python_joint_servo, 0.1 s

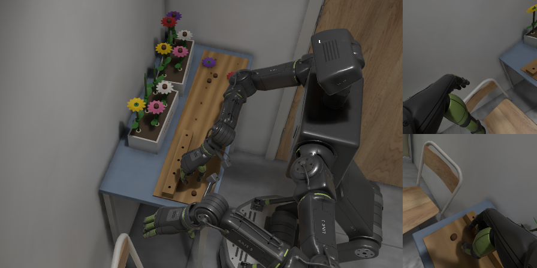R joints 56 7 -81 103 27 -78 62, 396 133 829, -4 8 -100, 87 50 0, 17, tips 15 24 125, 15 69 126, 6 43 74, -10 40 66, -22 39 60. L joints 54 103 -38 116 93 -67 19, 381 448 1071, 0 0 -100, -100 0 0, 96, tips 15 12 123, 21 -106 124, 4 -106 125, -13 -107 122, -28 -104 102. Torso joints 396. Base. Camera 221 992 2254, 11 -60 -80, -97 -25 5
right.servo_j([0.969, 0.126, -1.408, 1.805, 0.472, -1.364, 1.088])
right.gripper.move(0.017)
right.move_thumb(0.015, 0.024, 0.125)
right.move_index(0.015, 0.069, 0.126)
right.move_middle(0.006, 0.043, 0.074)
right.move_ring(-0.010, 0.040, 0.066)
right.move_little(-0.022, 0.039, 0.060)
left.servo_j([0.946, 1.806, -0.656, 2.030, 1.628, -1.165, 0.337])
left.gripper.move(0.096)
left.move_thumb(0.015, 0.012, 0.123)
left.move_index(0.021, -0.106, 0.124)
left.move_middle(0.004, -0.106, 0.125)
left.move_ring(-0.013, -0.107, 0.122)
left.move_little(-0.028, -0.104, 0.102)
torso.move(0.396)
base.move(0.000, 0.000, 0.000)

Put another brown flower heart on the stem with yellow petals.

right.servo_j([0.945, 0.109, -1.428, 1.799, 0.439, -1.363, 1.107])
right.move_thumb(0.015, 0.024, 0.124)
right.move_ring(-0.010, 0.040, 0.067)
